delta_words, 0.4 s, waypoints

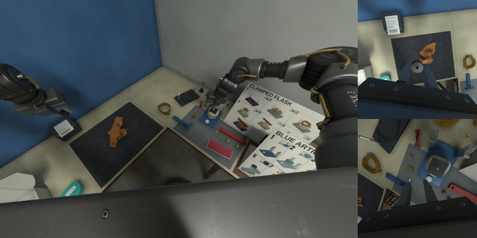R 186 565 484, -23 96 16, 97 23 2, 30. L -471 385 300, -17 94 30, 87 0 49, 29. Base. Camera 726, 0 83 56, 100 0 0

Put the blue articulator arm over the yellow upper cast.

R left 29 up 4 near 12 tipnear 7 cw 29 tipleft 3 L right 0 close 6 B500500500
